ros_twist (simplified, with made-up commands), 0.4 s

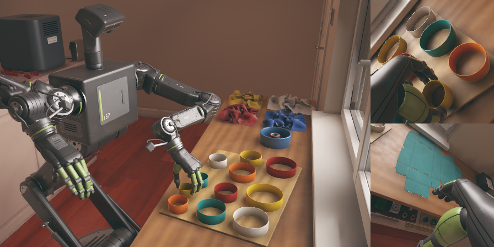R 300 -412 235, 0 0 -100, 100 0 0, 96, tips 15 -12 123, 21 106 124, 4 106 125, -13 107 122, -28 104 102. L 407 -15 38, 0 0 -100, -100 7 0, 47, tips 15 -14 125, 24 -76 125, 6 -76 126, -10 -40 66, -21 -39 59. Base. Camera 949 -957 728, -46 80 -38, 87 50 -1

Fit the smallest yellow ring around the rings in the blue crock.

right_twist: {linear: {x: 0.000, y: 0.000, z: 0.000}, angular: {x: 0.00, y: 0.00, z: 0.00}}
right_gripper: {position: 0.096}
right_thumb: {thumb_x: 0.000, thumb_y: 0.000, thumb_z: 0.000}
right_index: {index_x: 0.000, index_y: 0.000, index_z: 0.000}
right_middle: {middle_x: 0.000, middle_y: 0.000, middle_z: 0.000}
right_ring: {ring_x: 0.000, ring_y: 0.000, ring_z: 0.000}
right_little: {little_x: 0.000, little_y: 0.000, little_z: 0.000}
left_twist: {linear: {x: 0.001, y: 0.003, z: 0.057}, angular: {x: 0.00, y: 0.00, z: 0.00}}
left_gripper: {position: 0.031}
left_thumb: {thumb_x: 0.003, thumb_y: -0.012, thumb_z: -0.003}
left_index: {index_x: -0.002, index_y: 0.012, index_z: -0.001}
left_middle: {middle_x: 0.000, middle_y: 0.010, middle_z: -0.003}
left_ring: {ring_x: 0.000, ring_y: 0.000, ring_z: -0.009}
left_little: {little_x: 0.003, little_y: 0.001, little_z: -0.007}
cmd_vel: {linear: {x: 0.000, y: 0.000}, angular: {z: 0.000}}
